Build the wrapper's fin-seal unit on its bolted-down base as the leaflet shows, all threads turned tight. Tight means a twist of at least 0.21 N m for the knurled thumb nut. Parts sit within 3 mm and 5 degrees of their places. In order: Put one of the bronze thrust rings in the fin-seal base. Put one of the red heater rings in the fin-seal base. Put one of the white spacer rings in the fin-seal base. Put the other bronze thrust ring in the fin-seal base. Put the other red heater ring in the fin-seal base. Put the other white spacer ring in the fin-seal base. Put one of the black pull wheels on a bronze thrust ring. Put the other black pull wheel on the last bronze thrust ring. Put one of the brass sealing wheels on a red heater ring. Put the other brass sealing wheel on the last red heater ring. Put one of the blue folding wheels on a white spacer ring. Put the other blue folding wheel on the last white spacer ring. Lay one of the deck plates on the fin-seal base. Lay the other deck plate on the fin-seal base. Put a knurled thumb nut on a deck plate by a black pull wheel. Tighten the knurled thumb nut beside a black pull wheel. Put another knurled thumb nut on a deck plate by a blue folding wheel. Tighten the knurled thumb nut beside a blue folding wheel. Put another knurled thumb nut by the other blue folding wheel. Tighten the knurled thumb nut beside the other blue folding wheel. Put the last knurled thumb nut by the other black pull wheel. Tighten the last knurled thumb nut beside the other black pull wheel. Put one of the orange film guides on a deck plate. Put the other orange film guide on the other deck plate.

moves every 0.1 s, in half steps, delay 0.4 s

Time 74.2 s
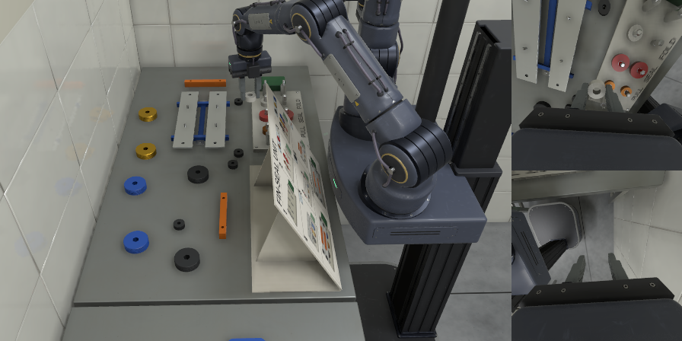C540 R584679608500600500498500600043e579570549 L497692558500600500596500528031e534605497

L561524567
L547536549
L531546531
L512546512
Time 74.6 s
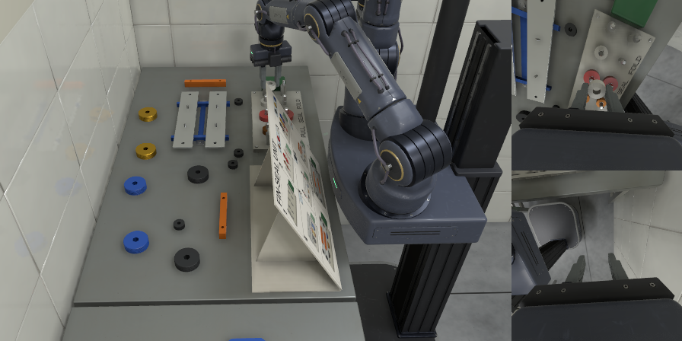C540 R584679608500600500498500600043e579570548 L512693575500600500596500528031e542612508

L504538502
L502522498
hold
L500498498
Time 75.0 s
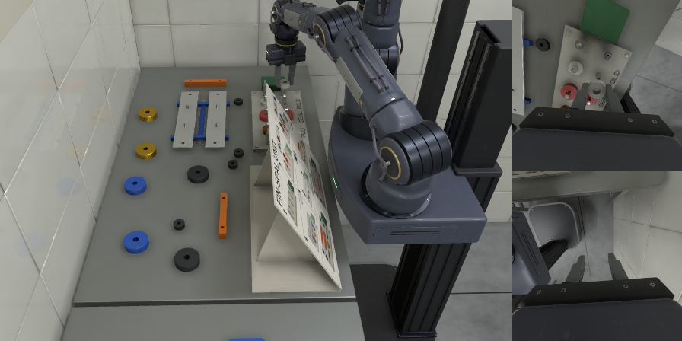C540 R585679608500600500498500600043e579570548 L524701589500600500596500528031e548622517

hold
hold
L502502498
L500506500
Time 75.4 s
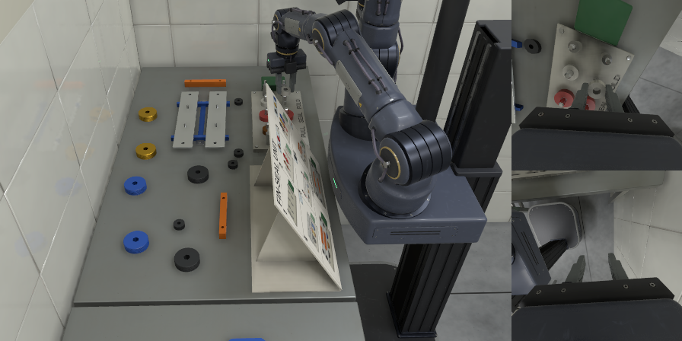C540 R584679608500600500498500600043e579570548 L525707590500600500596500528031e547625518

L500510500
L500510498
L502510498
L502510496
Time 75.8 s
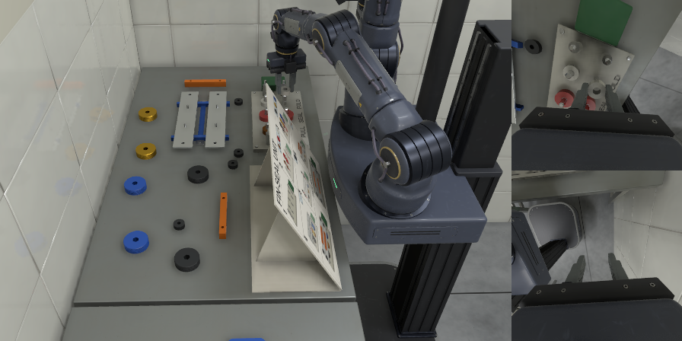C540 R584679608500600500498500600043e579570548 L525707590500600500596500528031e547625518

L502512498
L502512498
L502510498
L502508498
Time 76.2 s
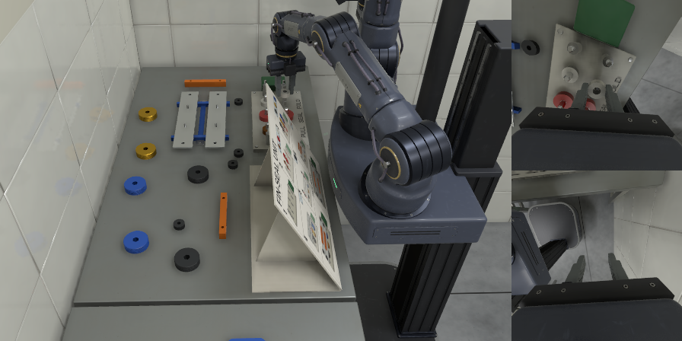C540 R584679608500600500498500600043e579570548 L524709590500600500596500528031e547626519

L500510498
L500510498
L502510498
L502510498
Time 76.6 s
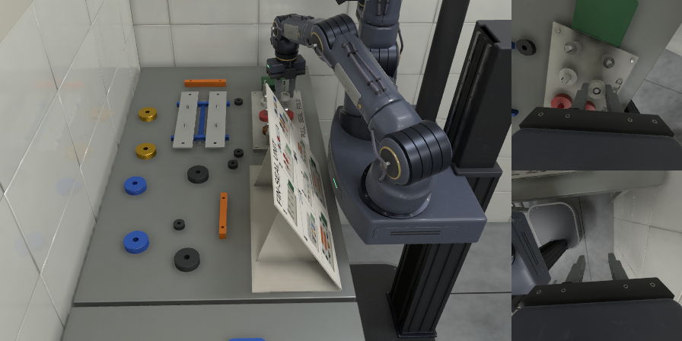C540 R584679608500600500498500600043e579570548 L524712590500600500596500528031e547628519

L502514498
L502518498
L500510498
L502508498
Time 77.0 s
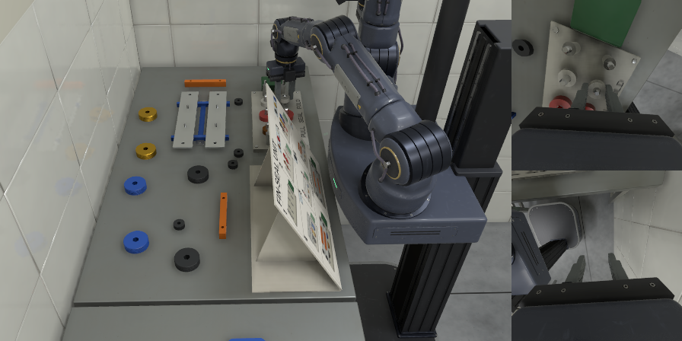C540 R585679608500600500498500600043e579570548 L524714590500600500596500528031e547629519

L502504498
hold
hold
L502498498
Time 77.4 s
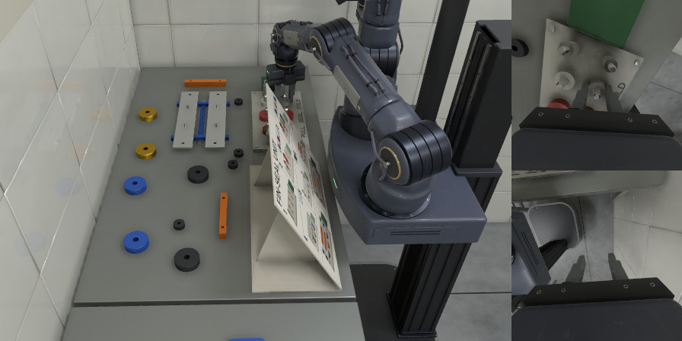C540 R584679608500600500498500600043e579570548 L524717590500600500596500528031e547630520

hold
hold
hold
L500498498500500500512
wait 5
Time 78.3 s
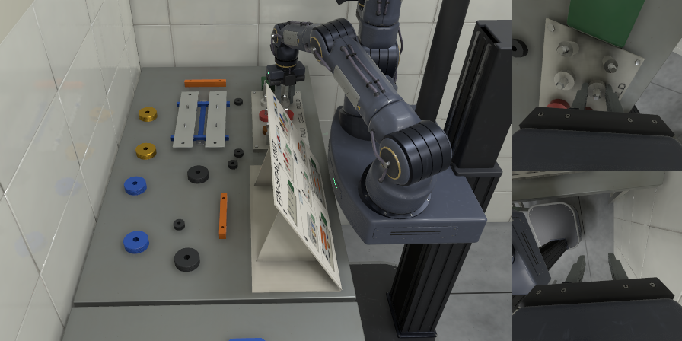C540 R584679608500600500498500600043e579570548 L524717590500600500596500528031e547630520

L502490498
L502470498
L502446498
L502424498
L494420486500494500500
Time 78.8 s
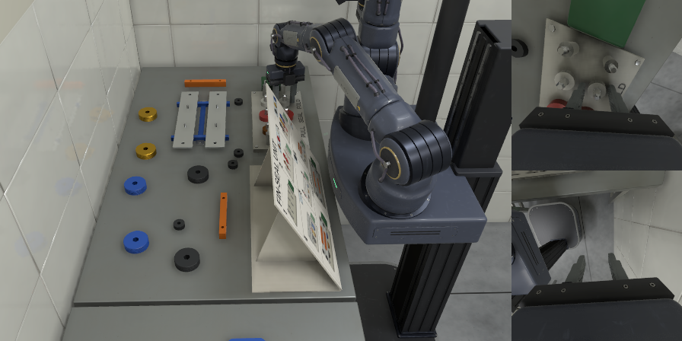C540 R584679608500600500498500600043e579570548 L524717590500600500596500528043e547631520

L473432458500480500500
L453456433500468500500
L442482419500462500500
L438500413500462500500
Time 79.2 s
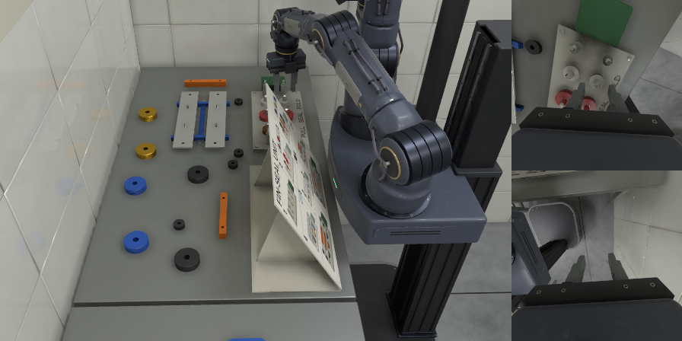C540 R584679608500600500498500600043e579570548 L524707590500600500596500528043e547625518

L436510409500460500500
L436512411500462500500
L436514409498462500500
L438514411498462500500
